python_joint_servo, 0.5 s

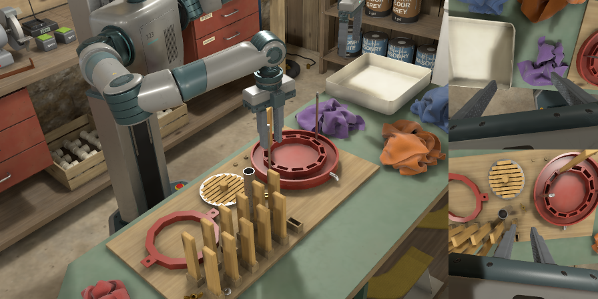R joints 100 40 -86 88 -82 100 -102, 658 -253 235, -1 1 -100, 47 88 1, 34. L joints 109 45 -97 83 102 -97 38, 666 340 257, 0 0 -100, 0 -100 0, 128. Torso joints 654. Base. Camera 1143 -1193 967, -46 68 -58, 86 51 -9
right.servo_j([1.747, 0.690, -1.509, 1.542, -1.431, 1.740, -1.784])
right.gripper.move(0.034)
left.servo_j([1.894, 0.789, -1.697, 1.457, 1.783, -1.697, 0.668])
left.gripper.move(0.128)
torso.move(0.654)
base.move(0.000, 0.000, 0.000)

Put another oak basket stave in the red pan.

right.servo_j([1.612, 0.738, -1.539, 1.473, -1.550, 1.628, -2.144])
